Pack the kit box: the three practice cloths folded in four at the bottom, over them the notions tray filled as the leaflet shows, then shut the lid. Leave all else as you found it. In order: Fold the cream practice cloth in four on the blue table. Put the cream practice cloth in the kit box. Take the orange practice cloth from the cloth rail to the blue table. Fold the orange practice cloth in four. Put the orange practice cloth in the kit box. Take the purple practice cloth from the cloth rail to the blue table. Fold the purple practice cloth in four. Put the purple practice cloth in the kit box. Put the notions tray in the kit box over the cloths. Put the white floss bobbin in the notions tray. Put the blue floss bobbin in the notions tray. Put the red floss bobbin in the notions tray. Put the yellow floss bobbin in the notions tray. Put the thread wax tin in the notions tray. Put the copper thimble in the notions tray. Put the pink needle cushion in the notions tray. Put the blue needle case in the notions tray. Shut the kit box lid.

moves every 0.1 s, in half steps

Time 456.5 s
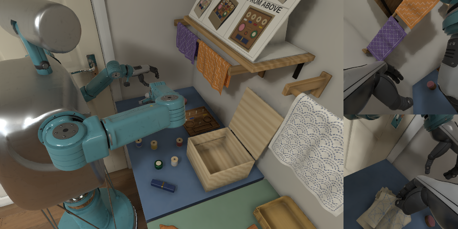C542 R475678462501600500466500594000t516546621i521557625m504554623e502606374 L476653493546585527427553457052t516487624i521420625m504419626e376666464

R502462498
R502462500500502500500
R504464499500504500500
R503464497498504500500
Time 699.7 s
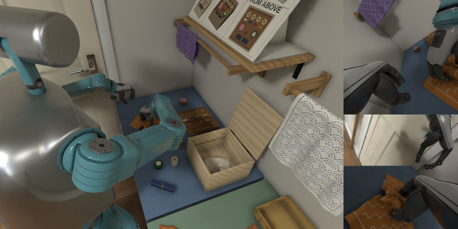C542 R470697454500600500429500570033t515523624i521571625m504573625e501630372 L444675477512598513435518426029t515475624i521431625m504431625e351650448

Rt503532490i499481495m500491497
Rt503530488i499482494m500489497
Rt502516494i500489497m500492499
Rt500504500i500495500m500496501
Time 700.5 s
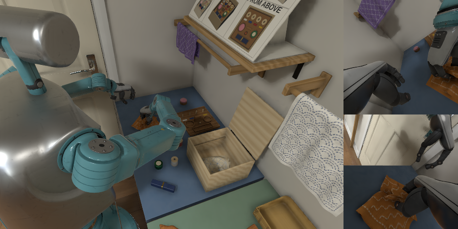C542 R470698454500600500429500570003t516541621i520557623m504561623e501631372 L444675477512598513435518426029t515475624i521431625m504431625e351650448

Rt500494502i501503501m500502501
Rt499490503i501507502m500504502
Rt499487503i501509502m500505502
R502508498t499487503i500509502m500505502
Rt500488502i500508502m500505502
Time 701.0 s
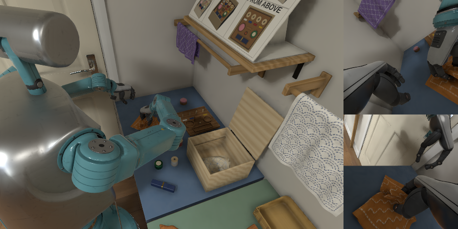C542 R470698454500600500429500570016t515533623i521564625m504565625e501630372 L444675476512598513435518426029t515475624i521431625m504431625e351650448

Rt500489501m500504501
R502508498t500490501i500505501
Rt500497501i500502501m500501501
Rt501510499i500496499m500497500
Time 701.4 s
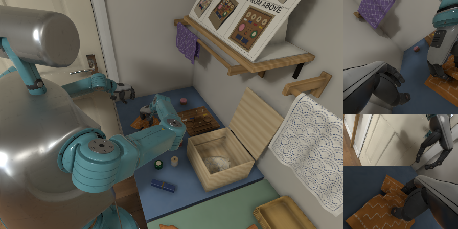C542 R470697454500600500429500570026t515525624i521566625m504567625e501630372 L444675477512598513435518426029t515475624i521431625m504431625e351650448

R502508498t502522494i500487496m500493498
Rt503532488i499481493m500490496
Rt503528487i499483493m500491496
Rt503520491i500486495m500494498
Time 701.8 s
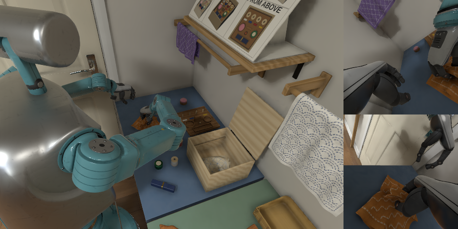C542 R470698454500600500429500570000t516543620i520557623m504558622e501631372 L444675477512598513435518426029t515475624i521431625m504431625e351650448

R502506500t502519491i500487495
Rt502516493i500488496m500496499
Rt501511496i499491497m500497500
Rt500506499i499494499m500499501
R500508498t500507498i499493498m500498500
hold
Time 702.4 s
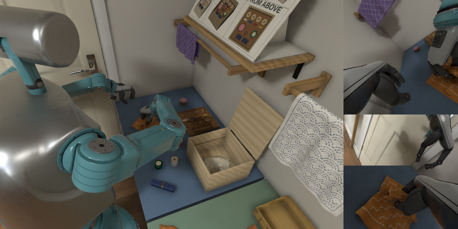C542 R470698454500600500429500570000t516542622i521557624m504557624e501631372 L444675477512598513435518426029t515475624i521431625m504431625e351650448

Rt501511496i500491497m500497499
Rt502521490i499485494m501493497
Rt503526486i499481491m501491496
Rt503528485i499480491
R502508500m500492496
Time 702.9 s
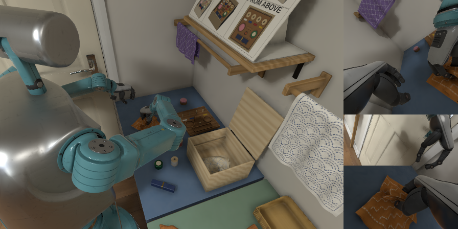C542 R470698454500600500429500570000t517543622i521556624m505556623e501631372 L444675476512598513435518426029t515475624i521431625m504431625e351650448

Rt504529484i499479490m500491496
R500508498i498478490
Ri498478490
R500508498t503530484m500490496
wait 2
R500508498t503531483i498477489m501490495
hold
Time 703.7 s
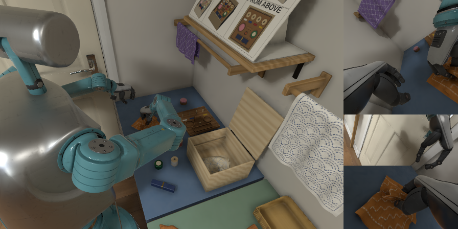C542 R470698454500600500429500570000t517543622i520556625m504554624e501630372 L444675476512598513435518426029t515475624i521431625m504431625e351650448

hold
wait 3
R502502500
R502496500
R502486500
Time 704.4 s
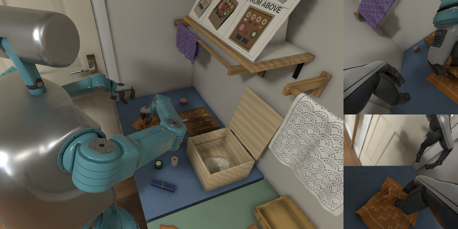C542 R470697454500600500429500570000t516543622i519557625m504554624e502630372 L444675477512598513435518426029t515475624i521431625m504431625e351650448

R500476500i500475488
R498472500
R500474500m500491495
R500474500500502500500m500491495
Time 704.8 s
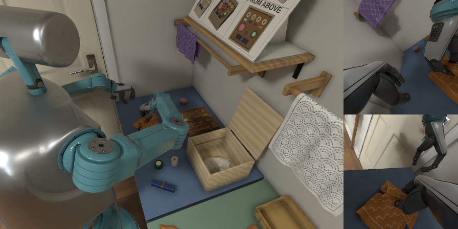C542 R470692454500600500429500570000t517543622i521557625m504553624e504628371 L444675477512598513435518426029t515475624i521431625m504431625e351650448

R500472500t503531482
R500472500500502500500
R500474500
R500476500498504500500
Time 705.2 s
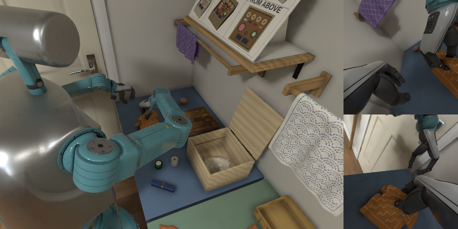C542 R470687454501600500430500571000t517543622i521557625m504553623e506625371 L444675477512598513435518426029t515475624i521431625m504431625e351650448

R500474500
R500474500500502500500
R500474500500502502500
R500474500500504500500
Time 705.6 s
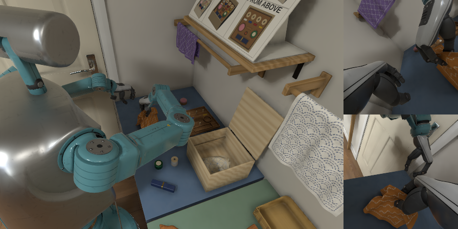C542 R470681454500600500431500573000t517543622i521557625m504553623e508623371 L444675477512598513435518426029t515475624i521431625m504431625e351650448

R500474500
R500480500500502500500e508484500
R500486500e506486501
hold
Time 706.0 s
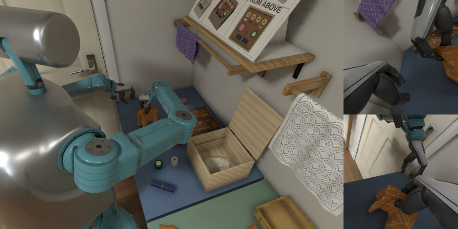C542 R470677454500600500432500574000t517543622i521557625m504553623e510619371 L444675477512598513435518426029t515475624i521431625m504431625e351650448

R500498500
hold
hold
hold
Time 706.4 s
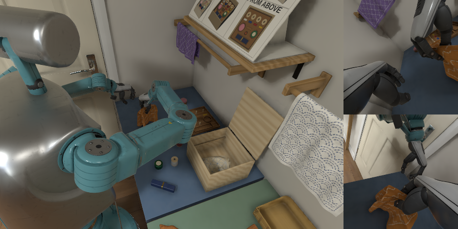C542 R470676454500600500432500574000t517543622i521557625m504553623e510619371 L444675477512598513435518426029t515475624i521431625m504431625e351650448

hold
hold
hold
hold
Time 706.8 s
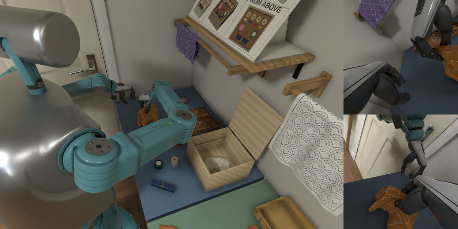C542 R470676454500600500432500574000t517543622i521557625m504553623e510619371 L444675477512598513435518426029t515475624i521431625m504431625e351650448

hold
hold
R507488494500508500500
R514474489500514500500
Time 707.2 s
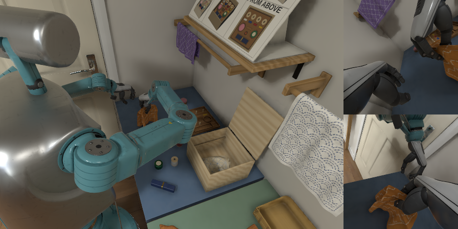C542 R471676454500600500434500575000t517543622i521557625m504553623e511619370 L444675477512598513435518426029t515475624i521431625m504431625e351650448

R523458483500522500500
R528450480500528500500
R530448477500530500500
R531452475500530500500
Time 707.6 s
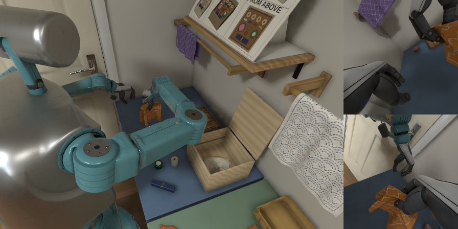C542 R476666450500600500449500586000t517543622i521557625m504553623e518613364 L444675477512598513435518426029t515475624i521431625m504431625e351650448

R531456475500530500500
R533462474500530500500
R533468473500530500500
R533472473502530500500e525478466
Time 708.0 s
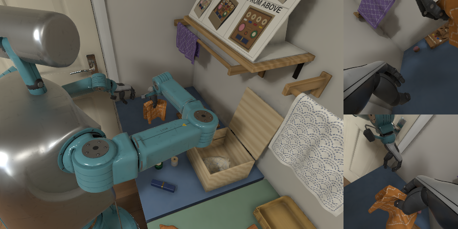C542 R483658444500600500469500595000t517543622i521557625m504553623e524608357 L444675477512598513435518426029t515475624i521431625m504431625e351650448

R533476471502530502500e523482464
R535478470500532502500e521484465
R534480468500532500500
R534480468500530500500
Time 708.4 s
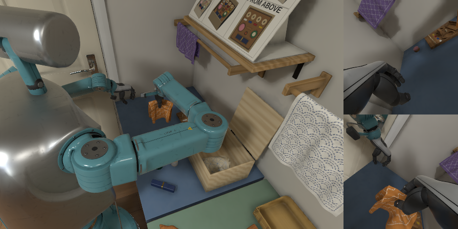C542 R490653438500600502492498600000t517543622i521557625m504553623e529604349 L444675477512598513435518426029t515475624i521431625m504431625e351650448

R536480468502530500500
R536480466502530500500
R535482464500530500500
R537484463500530500500
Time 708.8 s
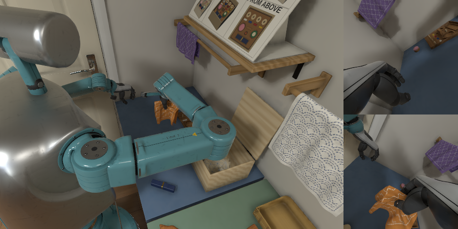C542 R497649430500600503513497599000t517543622i521557625m504553623e532603342 L444675477512598513435518426029t515475624i521431625m504431625e351650448

R539486463500530498500
R539486463500530498500
R540488465502530500500
R542490465502530500500e509488465
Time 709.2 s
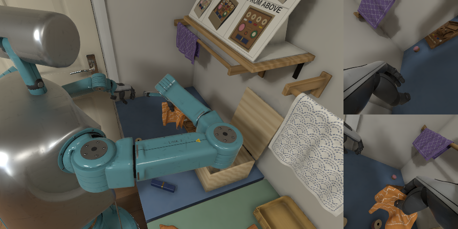C542 R506646423502600504535496594000t517543622i521557625m504553623e534602335 L444675477512598513435518426029t515475624i521431625m504431625e351650448

R541492463500530500500
R543492462500530500500
R545496464502530500500
R547498463502530500500
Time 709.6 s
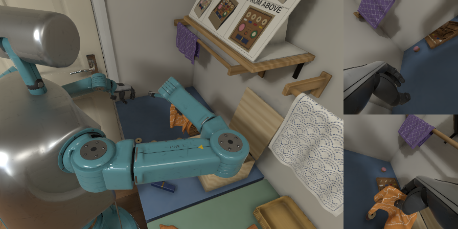C542 R515644415503600505555495584000t517543622i521557625m504553623e536601327 L444675477512598513435518426029t515475624i521431625m504431625e351650448

R551500461502530498500
R556500457501530496500
R558500457501528496500
R560500456503526495500e501494455
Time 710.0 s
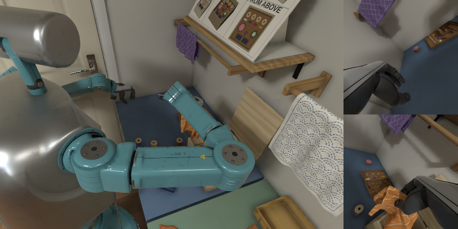C542 R527644406506600505571492570000t517543622i521556625m504553623e536601319 L444675477512598513435518426029t515475624i521431625m504431625e351650448

R561500458503526495500
R561500460503526495500
R564500464502526498500
R565502468503528495500
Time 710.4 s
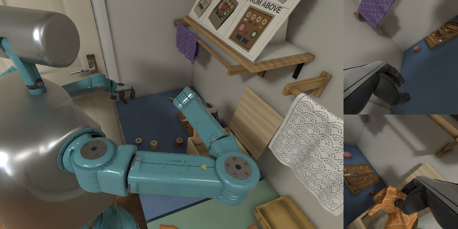C542 R540644398509599506583489555000t517544622i521556625m504553623e536601310 L444675477512598513435518426029t515475624i521431625m504431625e351650448

R566504476503528495500
R567508486503524493500
R564522494503518493500
R559538498502512491500
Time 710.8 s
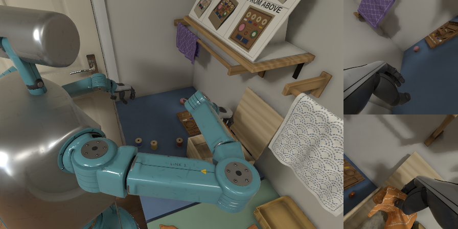C542 R554646394514599506590484540000t517544622i521556625m504553623e536602308 L444675477512598513435518426029t515475624i521431625m504431625e351650448

R551550499502510491500e500514500
R542558503504508491500e499516506
R532566505505506493500
R521570504503502495500
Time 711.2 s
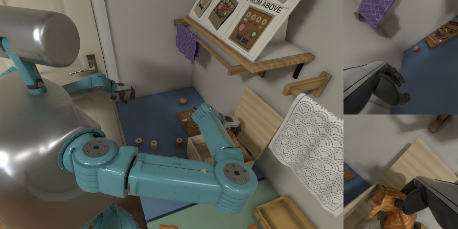C542 R563658395520598508592479534000t517544622i521557625m504553623e535606309 L444675477512598513435518426029t515475624i521431625m504431625e351650448

R513572503501500496500
R509570502501500496500
R505558503
R500540502
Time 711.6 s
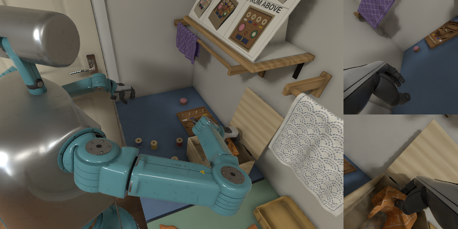C542 R566673395522597508591476534000t517544622i521557625m504553623e535613311 L444675477512598513435518426029t515475624i521431625m504431625e351650448

R500520500
hold
hold
hold
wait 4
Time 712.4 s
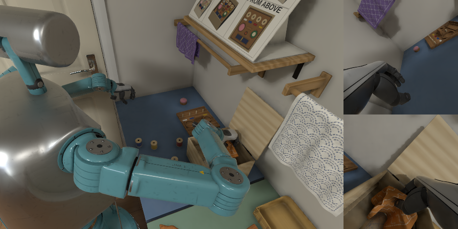C542 R566675395522597508591476534000t517544622i521557625m504553623e534614312 L444675477512598513435518426029t515475624i521431625m504431625e351650448

R498506500
R494512499500500502500
R489516498499500504500
R487518495497500507500
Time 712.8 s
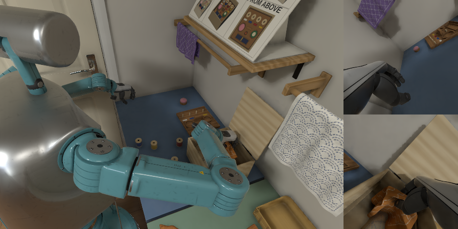C542 R564677395521597508591477534000t517544622i521557625m504553623e534615312 L444675477512598513435518426029t515475624i521431625m504431625e351650448

R482516494498500509500
R480512492498500509500e502494498
R480510492496500509500
R478508492496500509500
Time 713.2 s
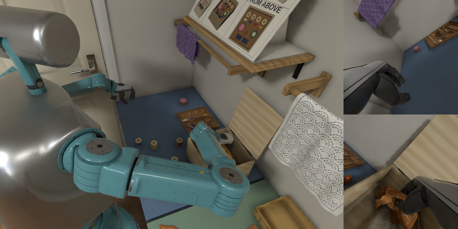C542 R560680393515599506593484534000t517544622i521557625m504553623e534614312 L444675477512598513435518426029t515475624i521431625m504431625e351650448

R478508492496500509500
R478510490496500509500
R480512492496500511500
R480514492496500511500
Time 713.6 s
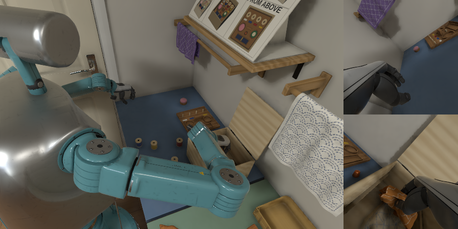C542 R555682391508600503593491535000t517544622i521557625m504553623e534614311 L444675477512598513435518426029t515475624i521431625m504431625e351650448

R480514494498500509500
R480514494498500509500
R482516494496500511500
R484516493494500511500
